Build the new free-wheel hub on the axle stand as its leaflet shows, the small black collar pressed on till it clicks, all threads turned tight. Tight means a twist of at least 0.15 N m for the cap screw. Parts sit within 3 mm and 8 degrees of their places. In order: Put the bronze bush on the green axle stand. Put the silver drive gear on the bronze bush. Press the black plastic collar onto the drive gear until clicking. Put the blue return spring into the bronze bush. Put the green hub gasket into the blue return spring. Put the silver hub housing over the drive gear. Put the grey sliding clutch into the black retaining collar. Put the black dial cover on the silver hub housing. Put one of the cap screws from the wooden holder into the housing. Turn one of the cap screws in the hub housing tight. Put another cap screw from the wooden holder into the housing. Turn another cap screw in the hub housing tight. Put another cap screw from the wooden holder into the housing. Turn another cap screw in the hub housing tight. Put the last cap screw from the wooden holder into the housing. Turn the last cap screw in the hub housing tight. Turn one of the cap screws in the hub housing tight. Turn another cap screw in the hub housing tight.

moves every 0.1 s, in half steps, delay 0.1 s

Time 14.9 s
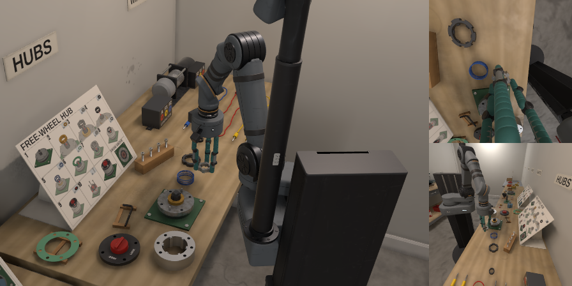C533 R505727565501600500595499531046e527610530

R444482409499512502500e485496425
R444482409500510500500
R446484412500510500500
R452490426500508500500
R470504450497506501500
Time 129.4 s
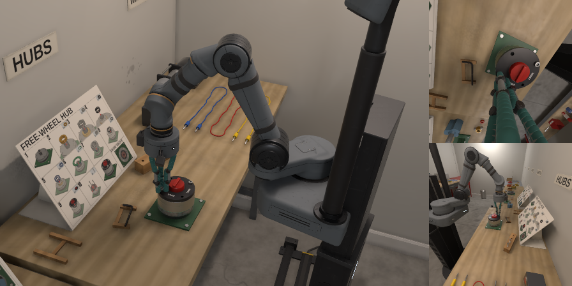C533 R476723531500600500577500564012e520611525

R500498500500612500500
R500498500500612500500
R500498500502612501500
R500498500502612501500
R500498500500612500500
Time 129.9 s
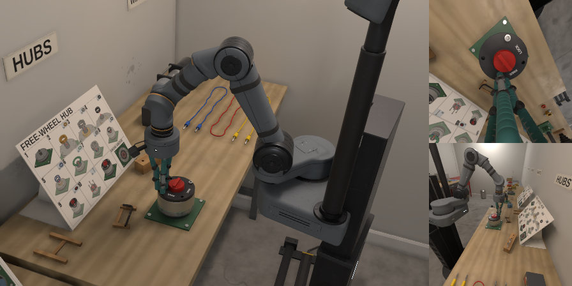C533 R476723531500600500594500466012e521612523

R500498500500612500500
R500498500500612500500
R500498500500612500500
R500498500500608500500
R500498500500582500500
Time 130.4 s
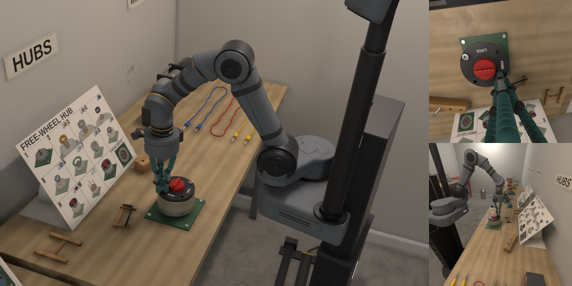C533 R476723531500600500518500402012e522613521

R500498500502552501500
R500498500500526500500
hold
hold
hold
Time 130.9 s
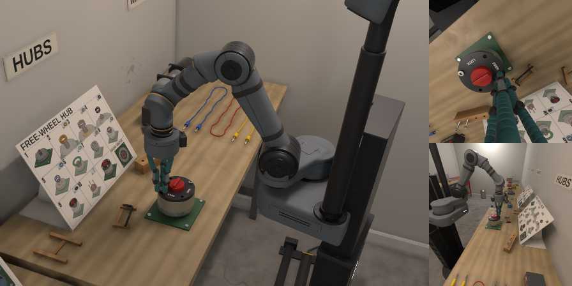C533 R476723531500600500484500401012e522614521

hold
hold
R500496500
hold
hold
R500496500500500500510
R500496500500500500505
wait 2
